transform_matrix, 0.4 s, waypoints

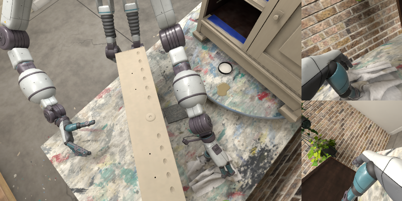R 822 -71 190, 8 100 1, 100 -8 -1, 119, tips 21 -14 152, 30 130 154, 6 130 155. L 957 531 48, 35 13 -93, -72 -60 -35, 80, tips 21 -8 153, 30 -109 155, 6 -108 154. Camera 982 303 1003, -38 -9 -92, 1 100 -10
right matrix: 0.010 0.997 0.083 0.822 -0.006 -0.083 0.997 -0.071 1.000 -0.011 0.006 0.190; gripper: 0.119; thumb: 0.021 -0.014 0.152; index: 0.030 0.130 0.154; middle: 0.006 0.130 0.155
left matrix: 0.600 -0.719 0.351 0.957 -0.791 -0.598 0.126 0.531 0.120 -0.353 -0.928 0.048; gripper: 0.080; thumb: 0.021 -0.008 0.153; index: 0.030 -0.109 0.155; middle: 0.006 -0.108 0.154

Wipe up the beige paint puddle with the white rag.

right matrix: 0.011 0.996 0.083 0.822 -0.004 -0.083 0.997 -0.071 1.000 -0.011 0.003 0.189
left matrix: 0.600 -0.719 0.351 0.957 -0.791 -0.599 0.126 0.531 0.120 -0.353 -0.928 0.036; thumb: 0.022 -0.008 0.153; index: 0.030 -0.108 0.155; middle: 0.006 -0.109 0.154
